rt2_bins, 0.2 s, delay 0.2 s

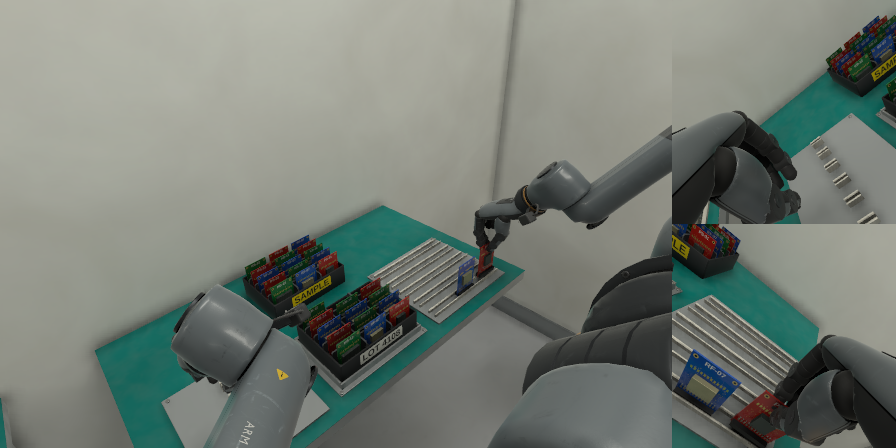R 586 -194 85, 7 3 -100, 97 24 7, 0, tips 16 41 123, 24 54 125, 6 53 124, -13 40 64. L 436 417 177, 7 2 -100, -97 -24 -8, 10, tips 16 -34 123, 25 -60 124, 6 -60 124, -13 -40 67. Camera 1 404 643, 79 -32 -52, -42 -90 -9

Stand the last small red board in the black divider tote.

0 128 137 158 128 128 128 255 128 128 128 128 128 128 128 128 128 128 128 127 128 128 128 128 128 128 231 128 128 128 128 128 128 128 128 128 128 128 128
